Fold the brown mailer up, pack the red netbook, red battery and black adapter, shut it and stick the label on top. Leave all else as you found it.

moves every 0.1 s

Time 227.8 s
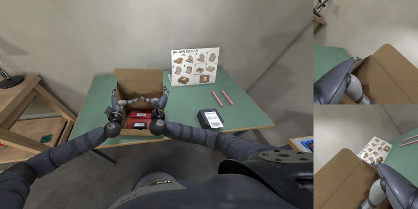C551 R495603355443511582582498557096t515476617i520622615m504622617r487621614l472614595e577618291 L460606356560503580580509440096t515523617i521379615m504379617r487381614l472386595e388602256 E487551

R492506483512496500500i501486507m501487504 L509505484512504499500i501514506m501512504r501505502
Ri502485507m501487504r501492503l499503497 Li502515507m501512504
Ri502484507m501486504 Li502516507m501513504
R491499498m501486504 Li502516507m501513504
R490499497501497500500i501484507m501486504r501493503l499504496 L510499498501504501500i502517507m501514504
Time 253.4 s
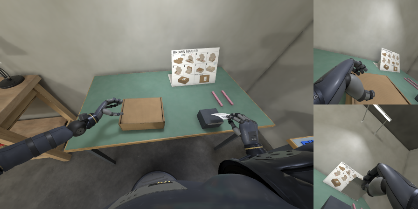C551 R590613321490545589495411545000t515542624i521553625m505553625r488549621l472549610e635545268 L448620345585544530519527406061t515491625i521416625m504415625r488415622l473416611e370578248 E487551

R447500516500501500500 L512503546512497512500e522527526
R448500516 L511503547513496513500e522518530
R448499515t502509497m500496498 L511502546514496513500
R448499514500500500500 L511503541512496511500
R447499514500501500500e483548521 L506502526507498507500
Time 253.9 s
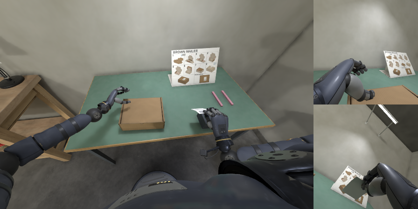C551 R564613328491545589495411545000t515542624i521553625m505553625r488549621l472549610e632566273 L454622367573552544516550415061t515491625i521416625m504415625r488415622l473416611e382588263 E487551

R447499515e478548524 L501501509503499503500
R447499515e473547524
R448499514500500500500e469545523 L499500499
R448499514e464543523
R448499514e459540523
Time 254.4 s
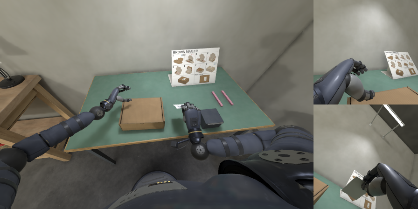C551 R534612337492545589496411545000t515542624i521553625m504553625r488549621l472549610e616591287 L455622372570553548515554418061t515491625i521416625m504415625r488415622l473416611e384589265 E487551

R448499514500501500500e455536523
R448499515
R448499514
R448499514
R448499514500500500500e449518517
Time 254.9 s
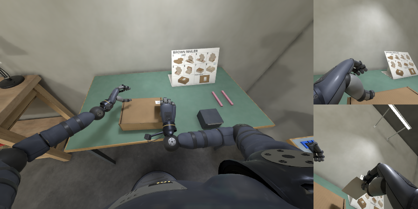C551 R508612344494545589497411545000t515542624i521553625m504553625r488549621l472549610e590608297 L455623372570553548515554417061t515491625i521416625m504415625r488415622l473416611e384589265 E487551

R448499515e448514516
R448499515500501500500e448511513
R452499513e451507509
R470499507e470503505
R490500502
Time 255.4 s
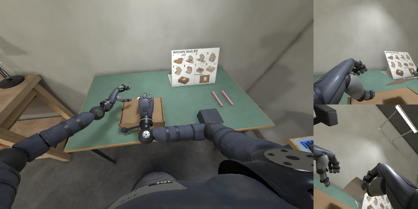C551 R481612352495545589497411545000t515542624i521553625m504553625r488549621l472549610e566613303 L455622372570553548516554417061t515491625i521416625m504415625r488415622l473416611e384589265 E487551

hold
hold
hold
hold
L499500500
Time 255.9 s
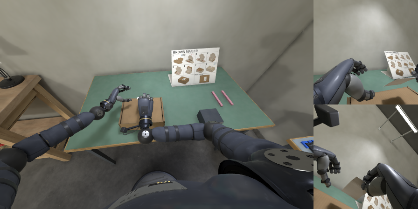C551 R481612352495545589497411545000t515542624i521553625m504553625r488549621l472549610e565613303 L455622372570553548515554417061t515491625i521416625m504415625r488415622l473416611e384589265 E487551

R500500499 L499500500
hold
R500500500
hold
hold
R500512500 L504500500
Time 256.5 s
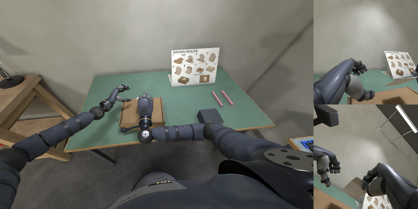C551 R481612352495545589497411545000t515542624i521553625m504553625r488549621l472549610e565613303 L455622372570553548515554417061t515491625i521416625m504415625r488415622l473416611e384589265 E487551

R501524499 L507499500
R501528496 L509499500
R501524493 L508499500
R501520491e498505494 L508499500
R501518490e498504495 L508499500
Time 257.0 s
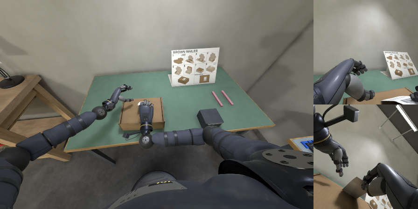C551 R481624350495545589497411545000t515542624i521553625m504553625r488549621l472549610e565616299 L458622372570553548515554418061t515491625i521416625m504415625r488415622l473416611e385590266 E487551

R500517490 L508499500
R501516491 L510500500
R501510494 L519503501
L529507501
L536511501
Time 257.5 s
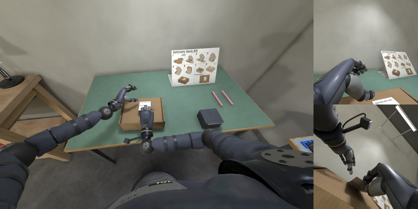C551 R481630346495545589497411545000t515542624i521553625m504553625r488549621l472549610e565618296 L467623372570553548515554418061t515491625i521416625m504415625r488415622l473416611e389590271 E487551

R500500501 L537515500
L528517499
L516518499
L506516499
L501513499
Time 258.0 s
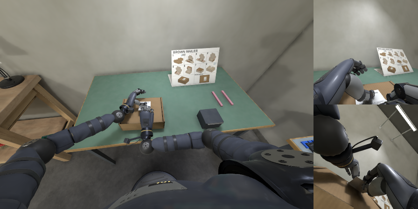C551 R481630346495545589497411545000t515542624i521553625m504553625r488549621l472549610e565618296 L480632372570553548515554417060t515491625i521416625m504415625r488415622l473416611e397596275 E487551

L499508499
L500505500
Lt495504500
Lt494505499
Rt501506498i500495498 Lt493506499
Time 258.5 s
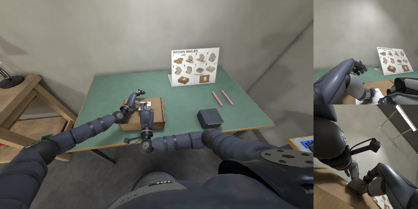C551 R481630346495545589497411545000t515542624i521553625m504553625r488549621l472549610e565618296 L479633372570553548516554417057t519487625i521416625m504415625r488415622l473416611e398597274 E487551

Rt500502499i500498499m500499499
Rt500499500i500501500m500501500r500501500l500501500 Lt492507500
Rt500498500i500502500m500503500r500503500l500503500 Lt491507500
Rt500497500i500504500m500504500r500504500l500504500 Lt491508500
Rt500496500i500505500m500505500r500505500l500505500 Lt490508499
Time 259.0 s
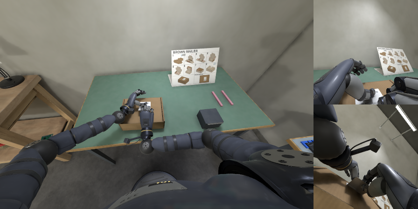C551 R481630346495545589497411545000t515540624i521554625m504555625r488551621l473551610e565618296 L480633372570553548516554417057t518488624i521416625m504415625r488415622l473416611e398597275 E487551

Rt500487500i500512500m500511500r500511500l500515500
Rt500483500i500512500m500511500r500515500l500517500 Lt489509499
Rt500484499
Rt500489499i500503500 Lt489510499
Lt488510499
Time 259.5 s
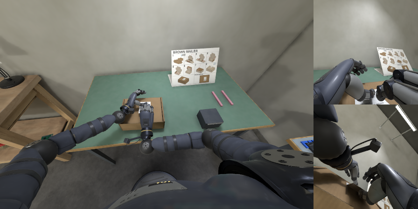C551 R481630346495545589497411545033t516520623i521568625m504568625r488568621l473570610e565618296 L480633372570552548516554417058t517489624i521416625m504415625r488415622l473416611e398597275 E487551

R500500500t499498500
Rt499500500 Lt488510498
Rt499502501
Rt499504501 Lt488511498
Rt499504501 Lt488511498
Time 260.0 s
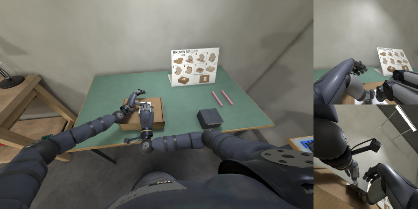C551 R481630346495545589497411545033t516520624i521568625m504568625r488568621l473570610e564618296 L480632372570552548516554417059t516489624i521416625m504415625r488415622l473416611e398597275 E487551

Rt499504500 Lt487511498
Rt499504500
Lt487511498
R500499501t498503500 L498506499
R500498501
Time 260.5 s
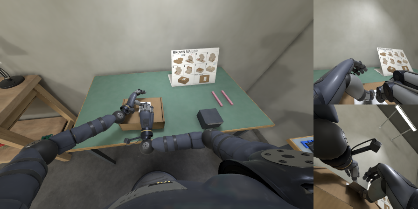C551 R481630346495545589497411545028t516525624i521568625m504568625r488568621l473570610e564618296 L480632373571552548516554418059t515490624i521416625m504415625r488415622l473416611e398597275 E487551

R500497501
R499496500 Lt488510498
R499496496 Lt488509498
R500497491t501500500
R500497483 Lt488508498
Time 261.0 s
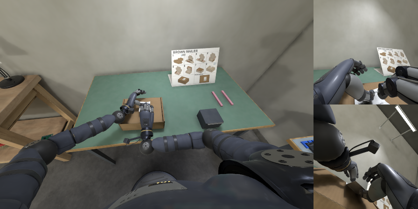C551 R482629345495545589497411545029t514524625i521568625m504568625r488568621l473570610e565618296 L480632372571552548516554417060t515491624i521416625m504415625r488415622l473415610e398597274 E487551

R502496477 Lt488507498
R511495478e510501495 Lt489506498
R523495484e521497498 L500506499t490506498
R537494493e535492499 L500506495t491505499l499497499e497499499
R548492499e546486498 L500506490
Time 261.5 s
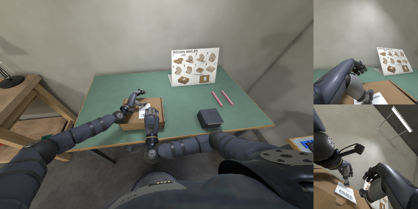C551 R488626336495545589497411545028t515525625i521568625m504568625r488568621l473570610e574618294 L480632372570552548516554417058t513488623i521416625m504415625r488415622l473415610e398596275 E487551

R553491501e552481496 L500505487t493507499
R554491500e552477494 L500505484l500498499
R553491499e551473493 L500505484t496510499l499497499
R549491500e546471492 L500504485t497510500
R531495501 L501504485t498510500l499496499
